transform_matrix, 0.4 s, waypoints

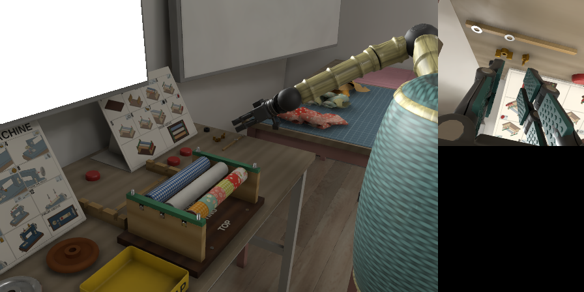R 793 -409 827, 80 10 -59, -9 99 4, 30. Base. Camera 19 851 1394, 52 -75 -41, -81 -58 4
matrix: -0.590 -0.093 0.802 0.793 -0.020 0.995 0.100 -0.409 -0.807 0.042 -0.589 0.827; gripper: 0.030
base: 0.000 0.000 0.000

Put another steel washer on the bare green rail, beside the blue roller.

matrix: -0.520 -0.116 0.847 0.804 -0.063 0.993 0.097 -0.419 -0.852 -0.003 -0.523 0.808
